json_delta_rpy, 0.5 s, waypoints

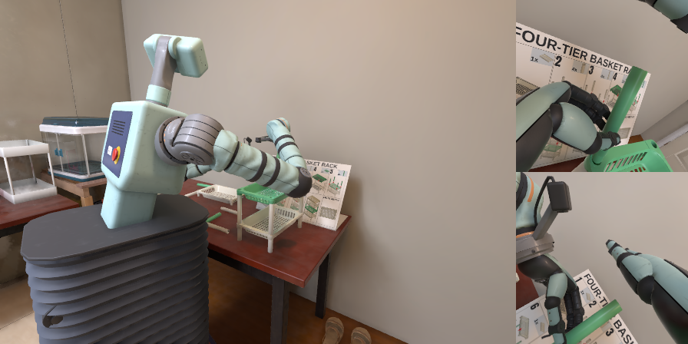R 613 27 932, 31 34 -88, 59 66 47, 25, tips 47 87 62, 22 120 82, 4 129 86. L 621 16 866, 9 -95 -29, -96 -16 21, 13, tips 13 -24 105, 20 -50 105, 5 -48 106. Base. Camera -164 -785 1109, 63 74 -24, 76 -64 2

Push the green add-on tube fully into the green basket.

{"right": {"position": {"x": 0.9, "y": 1.0, "z": -26.4}, "thumb": {"thumb_x": 0.1, "thumb_y": -0.5, "thumb_z": 0.4}, "index": {"index_x": 0.0, "index_y": -0.1, "index_z": 0.1}, "middle": {"middle_x": -0.2, "middle_y": 0.8, "middle_z": -0.8}}, "left": {"position": {"x": -13.9, "y": -2.0, "z": -0.5}, "rotation": {"roll": 3.3, "pitch": -17.0, "yaw": -0.4}, "grip": 0.00, "thumb": {"thumb_x": 1.2, "thumb_y": -13.2, "thumb_z": -4.1}, "index": {"index_x": -1.1, "index_y": 6.1, "index_z": -2.0}, "middle": {"middle_x": -0.3, "middle_y": 5.6, "middle_z": -2.3}}, "base": {"forward": -0.2, "left": 0.0, "turn_left": 0.0}}
